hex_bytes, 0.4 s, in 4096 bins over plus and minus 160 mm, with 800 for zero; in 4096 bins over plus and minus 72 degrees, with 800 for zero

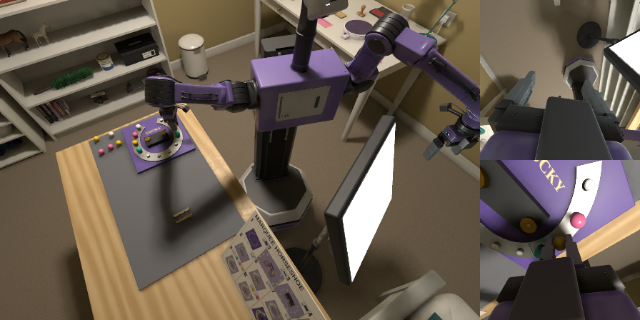R -354 1001 894, -1 100 0, 2 0 100, 24. L 658 754 530, 0 100 0, -98 0 -19, 94. Base. Camera 1060, -2 83 56, 100 3 0

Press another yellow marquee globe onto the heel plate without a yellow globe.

7FC803885800800800FDD800800800800800800000800800800
